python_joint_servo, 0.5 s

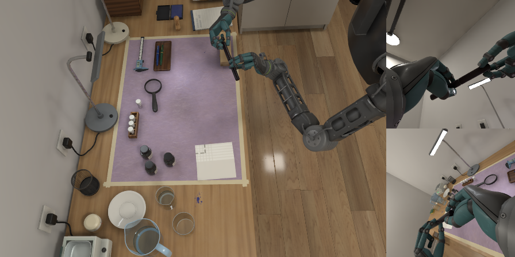R joints 40 47 -41 99 112 -42 41, 562 -83 266, -27 95 -15, 95 23 -22, 11, tips 15 33 124, 24 59 125, 6 59 125, -10 41 61. L joints 32 14 -73 97 -91 -90 98, 532 11 251, 97 22 -1, 2 -18 -98, 12, tips 15 -32 124, 23 -59 126, 6 -59 125, -10 -43 56. Torso joints 376. Base. Camera 624 813 1243, 6 -47 -88, -100 0 -7
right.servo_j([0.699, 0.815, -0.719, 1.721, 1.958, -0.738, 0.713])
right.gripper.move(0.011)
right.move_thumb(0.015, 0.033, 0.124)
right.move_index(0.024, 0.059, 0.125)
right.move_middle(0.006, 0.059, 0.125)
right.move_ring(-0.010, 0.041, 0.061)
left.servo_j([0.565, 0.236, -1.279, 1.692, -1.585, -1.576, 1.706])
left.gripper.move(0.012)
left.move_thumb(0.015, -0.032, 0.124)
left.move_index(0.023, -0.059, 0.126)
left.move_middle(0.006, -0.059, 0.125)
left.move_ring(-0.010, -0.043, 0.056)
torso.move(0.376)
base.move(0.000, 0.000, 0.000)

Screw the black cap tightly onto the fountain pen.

right.servo_j([1.127, 0.781, -1.027, 1.565, 1.893, -1.253, 1.727])
right.gripper.move(0.000)
right.move_thumb(0.015, 0.038, 0.123)
right.move_index(0.023, 0.056, 0.124)
right.move_middle(0.006, 0.056, 0.124)
right.move_ring(-0.010, 0.041, 0.060)
left.servo_j([0.566, 0.235, -1.278, 1.694, -1.584, -1.575, 1.703])
left.gripper.move(0.000)
left.move_thumb(0.018, -0.047, 0.120)
left.move_index(0.022, -0.052, 0.123)
left.move_middle(0.006, -0.054, 0.123)
torso.move(0.375)
